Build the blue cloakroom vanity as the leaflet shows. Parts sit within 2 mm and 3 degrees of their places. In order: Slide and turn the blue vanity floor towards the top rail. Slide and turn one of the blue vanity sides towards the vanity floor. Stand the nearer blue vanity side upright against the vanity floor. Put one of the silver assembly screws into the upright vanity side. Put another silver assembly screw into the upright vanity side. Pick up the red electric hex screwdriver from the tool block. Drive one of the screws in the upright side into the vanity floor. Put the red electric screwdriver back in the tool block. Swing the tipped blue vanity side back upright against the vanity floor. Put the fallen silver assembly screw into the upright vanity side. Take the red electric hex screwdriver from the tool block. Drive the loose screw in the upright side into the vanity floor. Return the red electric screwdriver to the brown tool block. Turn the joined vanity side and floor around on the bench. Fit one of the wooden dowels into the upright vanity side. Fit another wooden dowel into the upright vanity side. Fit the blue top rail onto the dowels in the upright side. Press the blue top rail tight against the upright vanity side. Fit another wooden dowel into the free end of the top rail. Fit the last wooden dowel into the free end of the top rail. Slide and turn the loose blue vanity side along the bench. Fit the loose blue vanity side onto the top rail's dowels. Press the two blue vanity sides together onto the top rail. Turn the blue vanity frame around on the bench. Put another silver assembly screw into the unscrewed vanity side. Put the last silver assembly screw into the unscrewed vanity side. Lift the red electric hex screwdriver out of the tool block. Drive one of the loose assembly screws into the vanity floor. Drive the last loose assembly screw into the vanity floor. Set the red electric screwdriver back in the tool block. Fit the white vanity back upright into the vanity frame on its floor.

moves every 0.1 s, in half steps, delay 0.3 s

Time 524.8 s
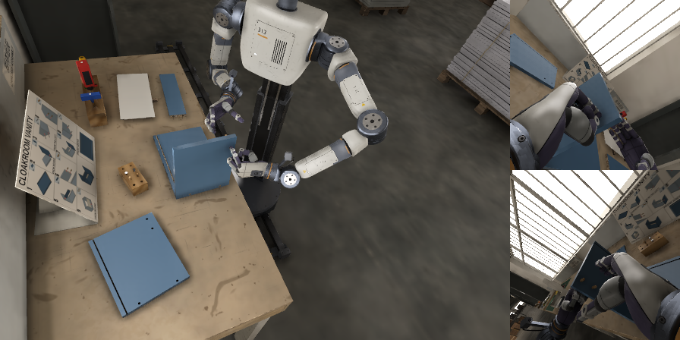C550 R508692464542500409409500458096t515488623i521603625m504604625r487601623l471599605e491722592 L514697436434494575575499566000t521456580i517453624m506456575r490460566l477461560e627657441

L520506506502498506500
L545512512502496511500
L578520522505492516500
L603526527507488519500
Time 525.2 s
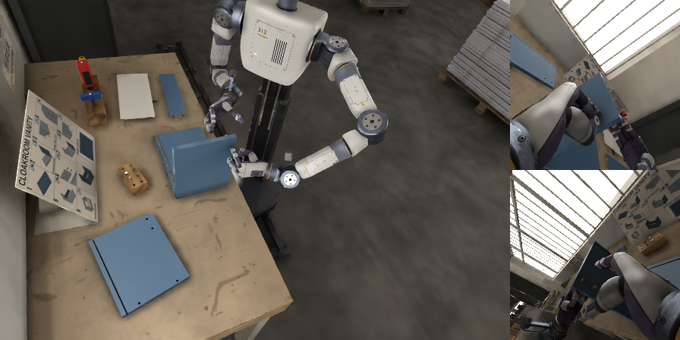C550 R507692464542500409409500458096t515488623i521602625m504607625r487606622l472604602e491722592 L515697436434493574575500567000t521456580i517453624m506456575r490460566l477461560e628658442

L615526529508484521500
L616522526510480520500
L615518521511474517500e574502553
L619516519513470513500e572492554
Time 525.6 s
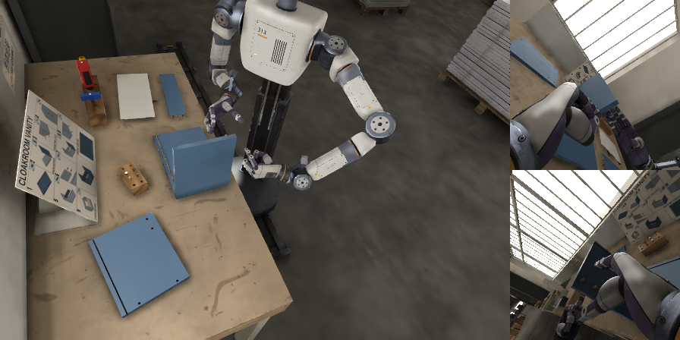C550 R508692464542500409409500458096t515488623i521602625m504607625r487606622l472604602e491722592 L534701441429482568569505572000t521456580i517453624m506456575r490460566l477461560e642663450

L619510517513466509500
L619506517513464506500
L621502516513464501500
L620498514511464498500
